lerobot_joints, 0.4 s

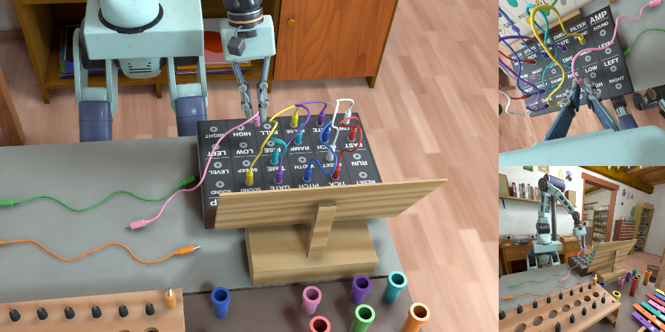R joints -5 8 36 129 -25 28 65, 383 250 141, 31 11 -94, -5 -99 -13, 11. Torso joints 263. Base. Camera 1192 105 933, -64 11 -76, 11 99 5
{"j1.pos": -5.4, "j2.pos": 8.1, "j3.pos": 36.1, "j4.pos": 129.3, "j5.pos": -25.1, "j6.pos": 28.1, "j7.pos": 65.0, "grip.pos": 8, "t1.pos": 263.3, "forward.pos": 0.0, "left.pos": 0.0, "turn_left.pos": 0.0}

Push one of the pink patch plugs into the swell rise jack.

{"j1.pos": -24.0, "j2.pos": 11.7, "j3.pos": 27.0, "j4.pos": 133.8, "j5.pos": -68.1, "j6.pos": 25.6, "j7.pos": 100.2, "grip.pos": 0, "t1.pos": 263.4, "forward.pos": -0.2, "left.pos": -0.2, "turn_left.pos": 0.0}
